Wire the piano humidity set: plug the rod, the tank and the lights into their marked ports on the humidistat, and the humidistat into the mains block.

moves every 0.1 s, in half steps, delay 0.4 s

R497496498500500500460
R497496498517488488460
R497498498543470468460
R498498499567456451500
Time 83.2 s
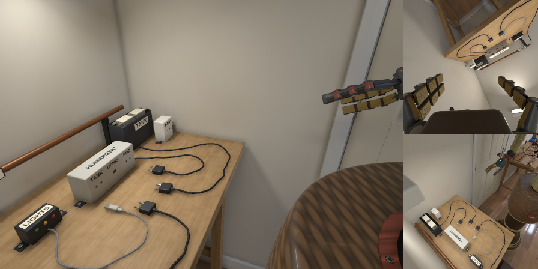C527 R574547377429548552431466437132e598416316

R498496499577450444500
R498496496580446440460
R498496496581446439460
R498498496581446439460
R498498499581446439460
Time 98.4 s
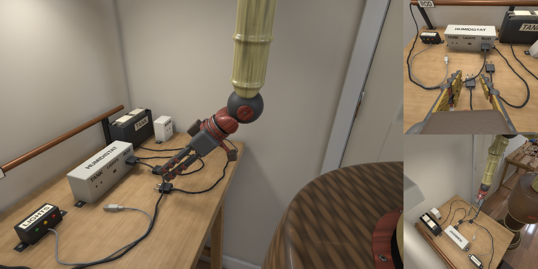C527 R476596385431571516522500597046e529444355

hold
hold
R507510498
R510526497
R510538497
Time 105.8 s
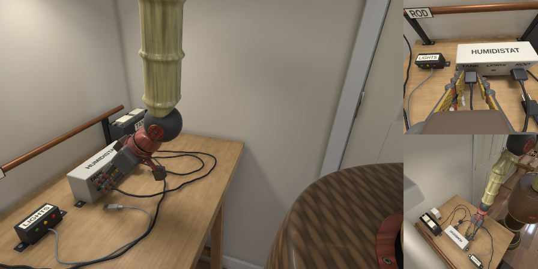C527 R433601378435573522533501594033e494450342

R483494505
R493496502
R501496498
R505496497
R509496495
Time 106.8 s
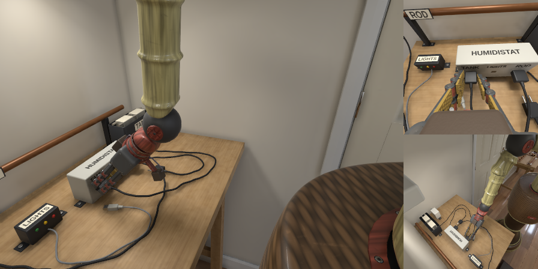C527 R432601378434572522533501594033e495450342

R501494498
hold
hold
hold
hold
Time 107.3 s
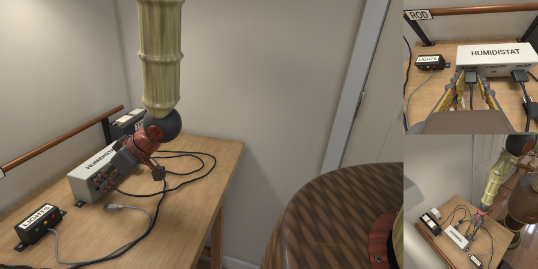C527 R432601378434572522533501594034e495450342

hold
R516482492
R530468485500496500500
R540460478502484501500
R541464474502470501485
R539474470502462501500
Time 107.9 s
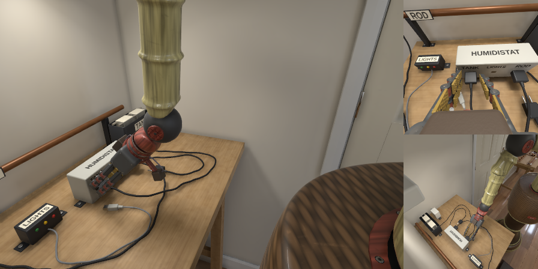C527 R432601378434572522533501594046e495450342

R532486469500462503500
R525508471500466503500
R517522478500472500500
R510526485500482500500
R503516492
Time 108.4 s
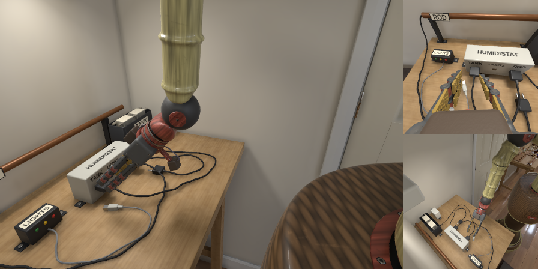C527 R441593373430571511516500599046e503443344

R504508495
R503502500500498500500
hold
R501498498
hold
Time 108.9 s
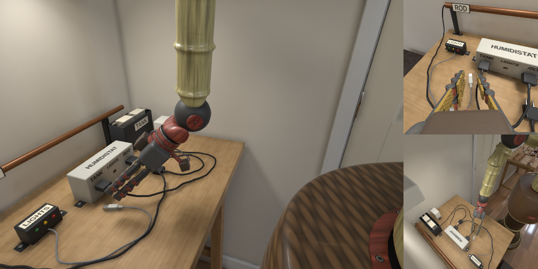C527 R445598368429570497496500600031e506448349

hold
hold
R498500486
R493506477
R489514471502502501500
R490520477
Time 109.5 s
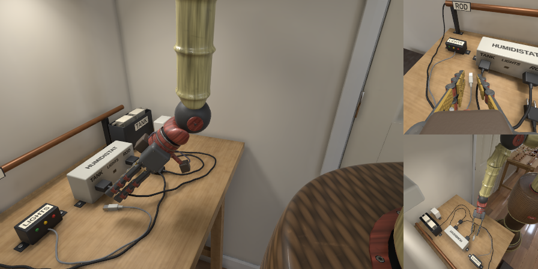C527 R445599368429570496495501600031e506449350

R497526490
R499526507
R502524517
R502520520
R502516514
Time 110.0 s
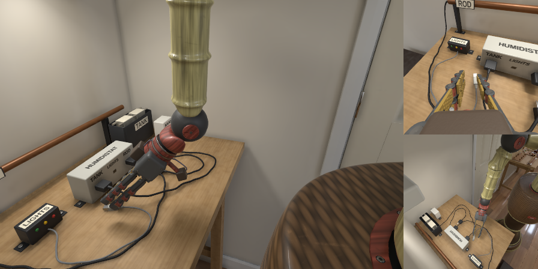C527 R442602364429570497496500600031e503451348

R501512508
R502506501501500498500
R503502500
hold
R503498500500500500468
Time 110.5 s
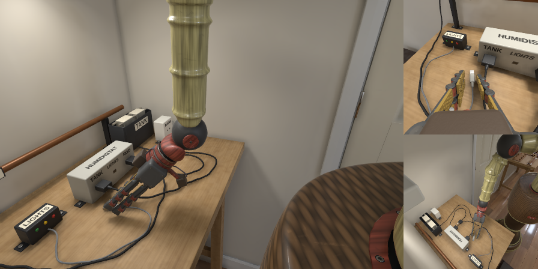C527 R442609367429570497496500600031e502458352

hold
hold
hold
hold
hold
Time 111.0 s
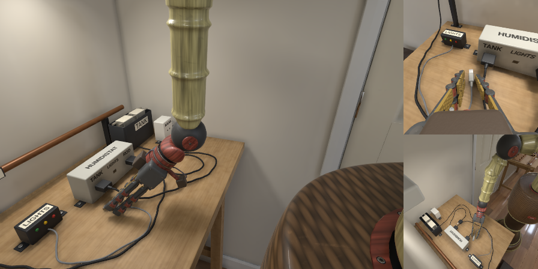C527 R442610367429570497496500600031e502459352

hold
hold
hold
hold
hold
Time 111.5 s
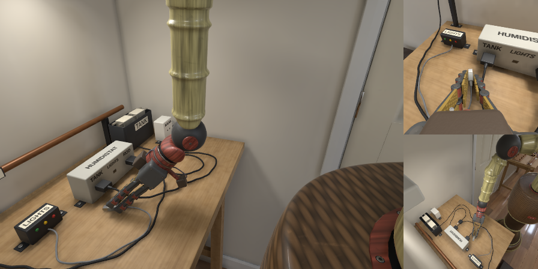C527 R442610368429570497496500600014e502459352

hold
R501478498
R503454500
R506426505500506500500
R510410510500514500500
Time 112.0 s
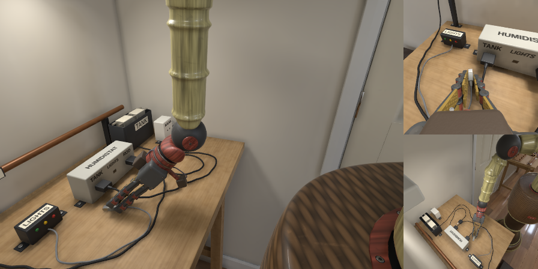C527 R442610368429570497496500600013e502459352

R517402526499522502500
R525412543499528502500
R533450564500532500500
R536490574500534500500
R528528565500528500500
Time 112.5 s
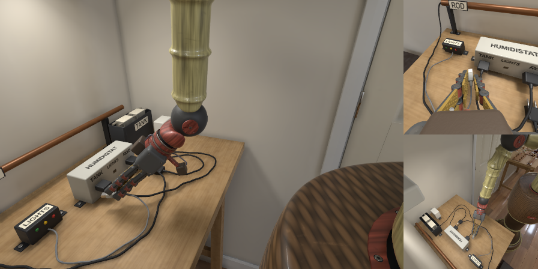C527 R443598369429570501501499600013e505447348

R514548547502522501500
R503552525502516501500
R496544512502512501500
R492532507501506498500
R490524503
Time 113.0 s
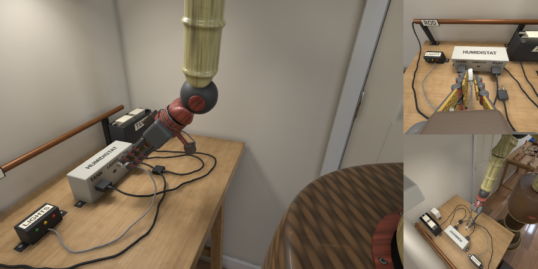C527 R450589385431570519527500596013e511440347

R489512504
R493506502
R495500503
R497498500
hold
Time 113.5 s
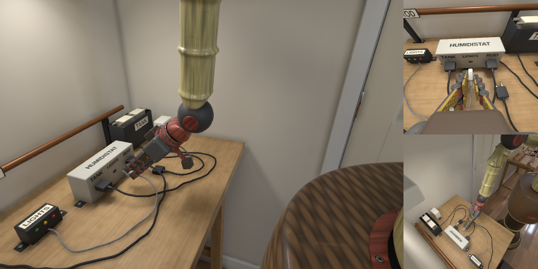C527 R449600389433570525535500594013e508450350

hold
hold
hold
R494496501502502501500
R488496503503504500500
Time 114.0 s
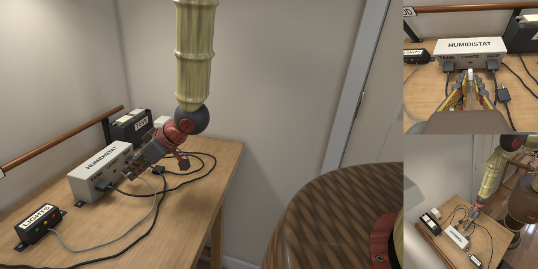C527 R447601390433570525535500594013e506451350

R483498505
R483496505
R485496506
R488496506
R490496503
R492494501
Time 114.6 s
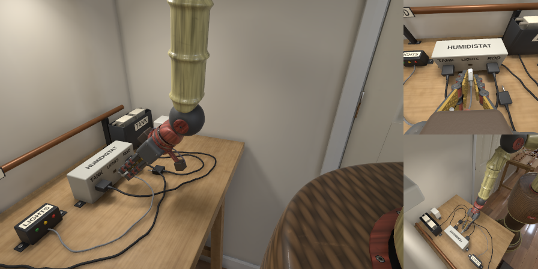C527 R444601391434570527536499593013e504452349

R492494501
R492496501
R488496503
R482496504
R478496506
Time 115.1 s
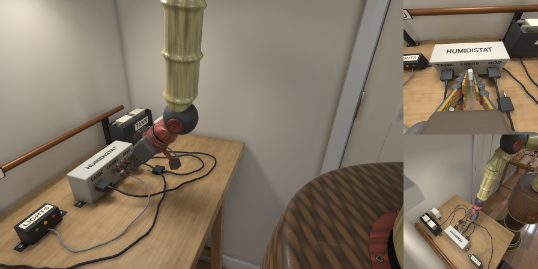C527 R441601393434570527536499593013e503452349

R477494507
R471494511
R466494511
R470494509
hold
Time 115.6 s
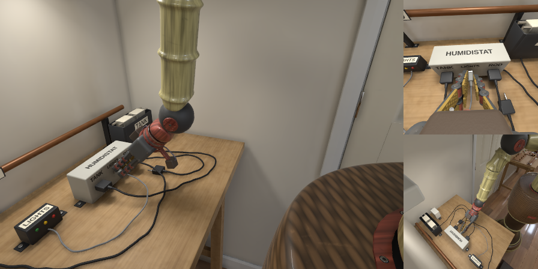C527 R439601393435571527537498593013e501453348

R478494506
R486494505
R494496501
R500496497
R502496497
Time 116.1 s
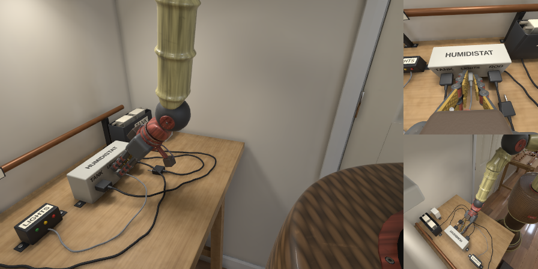C527 R438601394436572527537499593013e500453348

R504496495
R504496495
hold
hold
hold
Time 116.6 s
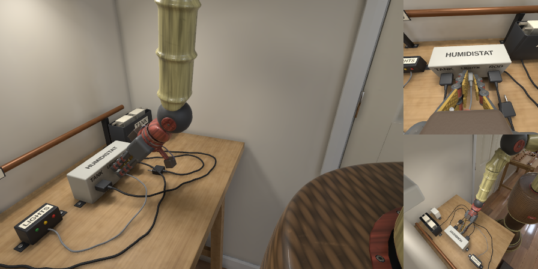C527 R438601394435571527537498593013e501453348

R502496497500500500518
hold
R502496497
hold
hold
hold
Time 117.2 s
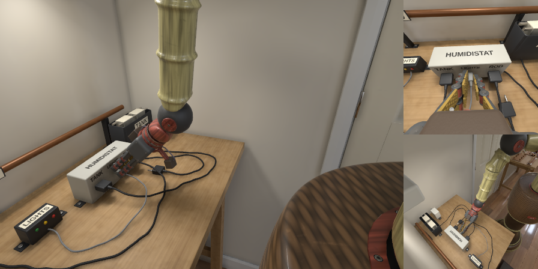C527 R438601394434570527537498593013e501453348

hold
hold
hold
hold
R515484497
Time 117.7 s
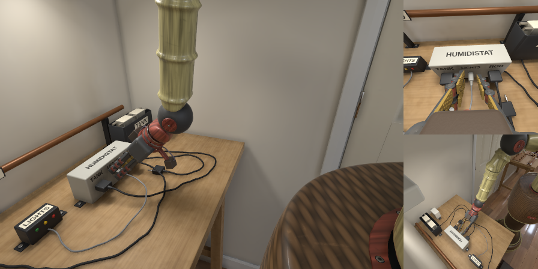C527 R438601393434571527537498593032e501453348

R535472497
R561460510502498501500
R578462523499494502515
R586468539499492502500
R585482547499490502500
R572498544499490502500
R557508537499492502500
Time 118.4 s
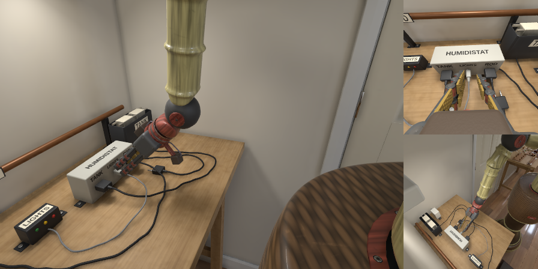C527 R444597394434570527536498593032e506448349

R540514526
R528518517500498500500
R517516508500498500500
R509512505
R506508502
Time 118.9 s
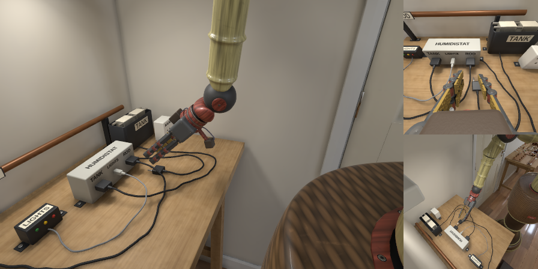C527 R464594405431570521529500596043e522447358

R503504500
hold
R501496498
hold
hold
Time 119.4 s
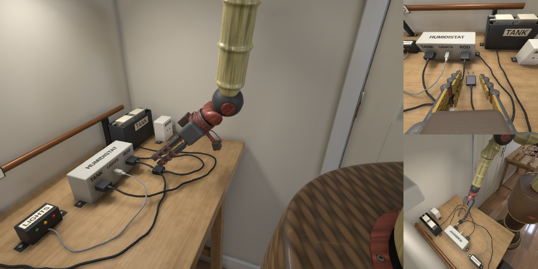C527 R467599408431569519527500596047e526452361

hold
R509506502
R515516507
R518526506
R513528503502500501500
R504530495
R493526492
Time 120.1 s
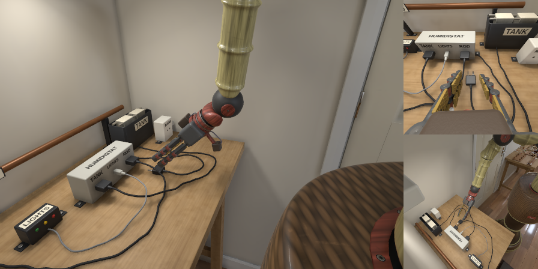C527 R468600408431570520527500596047e526453361

R483520489
R478512493
R480504497
R486500499
hold
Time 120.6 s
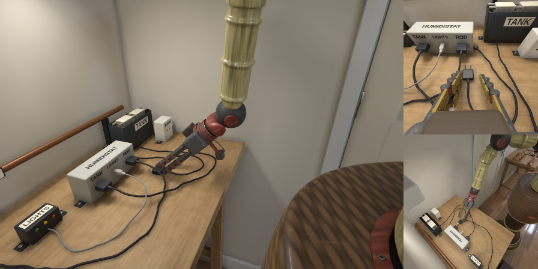C527 R470607409430569520527500596047e526460364

hold
R500496497500500500460
R500496497500500500460
R500496497500500500460
R501496498
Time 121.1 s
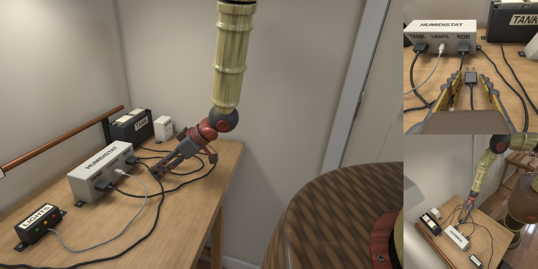C527 R465610408431569520527500596047e523463364

hold
R501496498500500503460
R501496498500500503460
R501498498500502500500
hold
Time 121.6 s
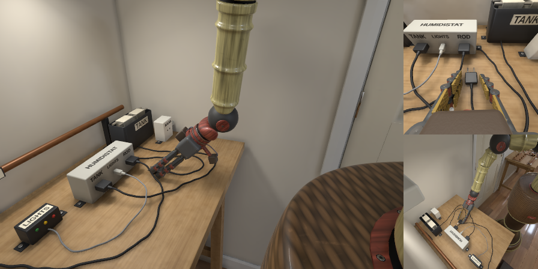C527 R465610408431569520527500596046e523462364

R501498498500500500500
hold
hold
R501478498
R503456502
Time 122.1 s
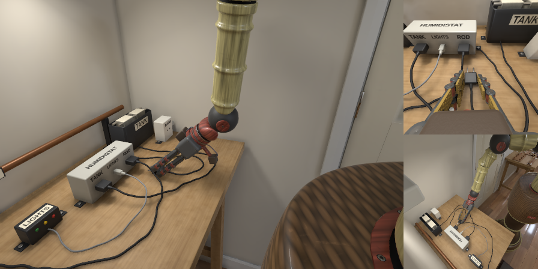C527 R465610408431569520528500596034e523463364

R508426516
R515412530
R525410553500502500500
R532424573
R536444590500504500500
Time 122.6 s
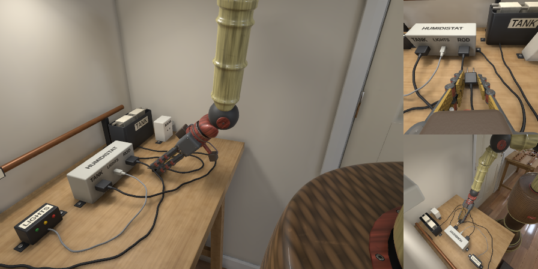C527 R465606409430569520528500596033e523459363

R539464596500506500500
R539480599502506501500
R541494601502506501500
R540508598
R537520592502504501500
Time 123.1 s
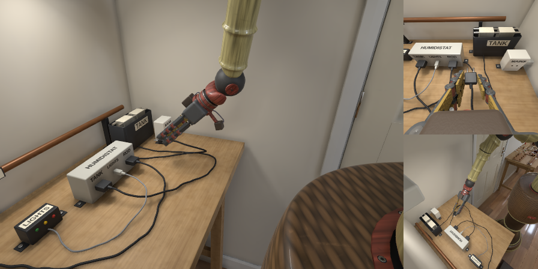C527 R471588424431569521529500596033e530447362

R529532579502506501500
R519538563
R508540545
R501538528503502500500
R495530516
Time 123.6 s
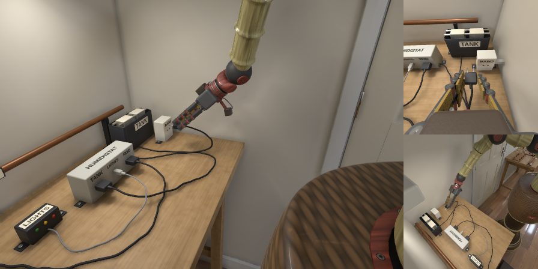C527 R480588450431569523532501595033e538457370

R491522508
R491514505
R492506504
R494500501
R496496499
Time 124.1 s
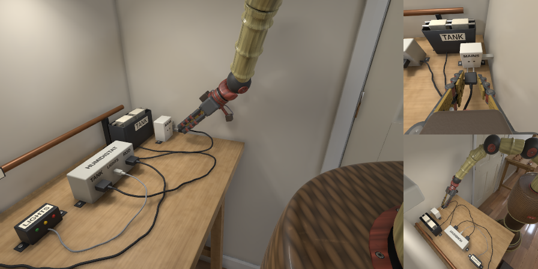C527 R482599462432569525534500594033e539472375

hold
hold
R502496497
hold
hold
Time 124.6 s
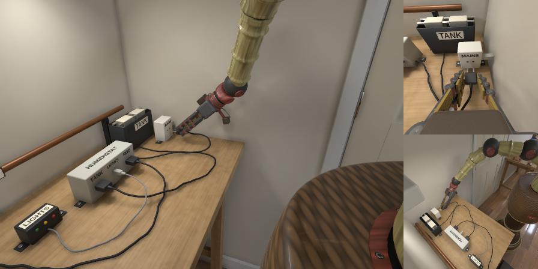C527 R480602463432569525535500594033e537476376

hold
hold
R501494496
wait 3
R496496502
R489496504501500498500
R485494506
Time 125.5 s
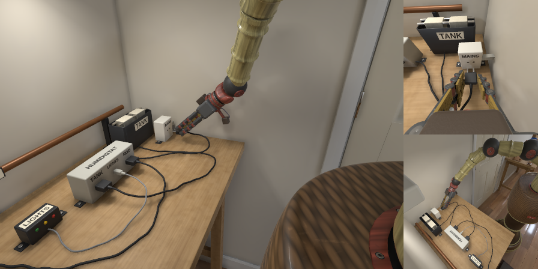C527 R480602463432569525535500594033e537475376

R485494503
R488496503
R492498501
R494496501
R493496499
R492494501
